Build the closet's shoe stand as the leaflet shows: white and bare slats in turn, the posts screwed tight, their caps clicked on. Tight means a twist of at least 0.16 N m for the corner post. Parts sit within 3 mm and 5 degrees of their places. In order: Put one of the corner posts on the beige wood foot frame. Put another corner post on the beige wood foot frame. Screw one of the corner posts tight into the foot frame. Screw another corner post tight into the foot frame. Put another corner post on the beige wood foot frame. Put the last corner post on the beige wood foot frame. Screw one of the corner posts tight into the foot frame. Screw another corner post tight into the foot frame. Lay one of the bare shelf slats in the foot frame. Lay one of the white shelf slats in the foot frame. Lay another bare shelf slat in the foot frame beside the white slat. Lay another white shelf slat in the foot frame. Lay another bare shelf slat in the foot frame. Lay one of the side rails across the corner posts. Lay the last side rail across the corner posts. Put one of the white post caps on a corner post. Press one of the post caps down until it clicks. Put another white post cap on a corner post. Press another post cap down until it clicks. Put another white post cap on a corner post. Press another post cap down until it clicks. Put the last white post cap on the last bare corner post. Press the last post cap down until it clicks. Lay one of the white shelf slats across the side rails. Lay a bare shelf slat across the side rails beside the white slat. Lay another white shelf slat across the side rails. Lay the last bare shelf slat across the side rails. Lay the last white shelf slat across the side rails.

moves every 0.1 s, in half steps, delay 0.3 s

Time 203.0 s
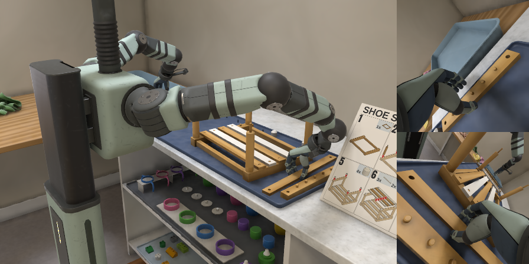C521 R576645538496600498434499575027t513520604i518558605m503560605r489559603e545562490 L454635721501600500560499420042t512488604i517434605m504433605r490433602e438558647

Rt502521493
hold
hold
hold
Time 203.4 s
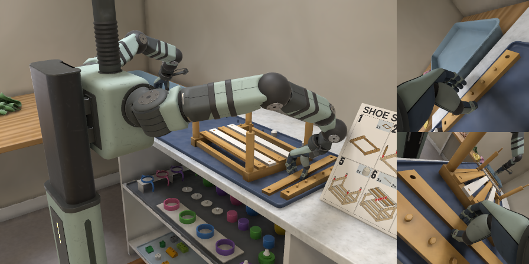C521 R577645538496600498434499575025t513521604i518558605m503559604r490559602e545562490 L454635721501600500560499420042t512488604i517434605m504433605r490433602e438558647

R497496498
R497478498
R498458499
R497452501e496484502
R496458500
R498474499
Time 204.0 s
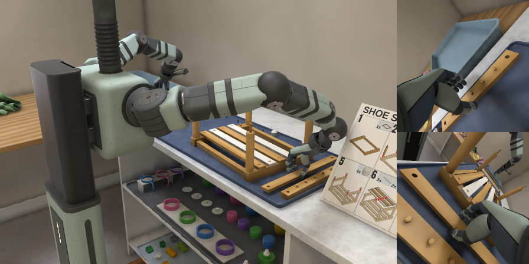C521 R577641538496600498434499575025t513521604i518558605m503559605r490558602e544560489 L454635721501600500560499420042t512488604i517434605m504433605r490433602e438558647

hold
hold
hold
R498476496500506500500t500520494
